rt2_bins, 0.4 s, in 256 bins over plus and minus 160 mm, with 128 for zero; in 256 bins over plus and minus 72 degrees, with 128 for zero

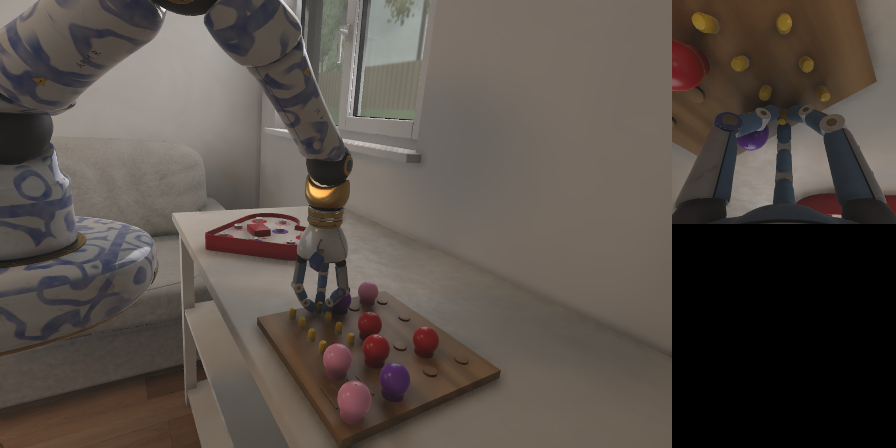R 497 -44 33, 1 0 -100, -57 82 0, 13, tips 0 -16 146, 11 6 147, -13 8 147. Camera 287 -603 352, 36 89 -27, 93 -36 8

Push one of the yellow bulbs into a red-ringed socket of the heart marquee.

0 128 128 128 128 128 128 255 128 130 128 125 126 126 130 127 127
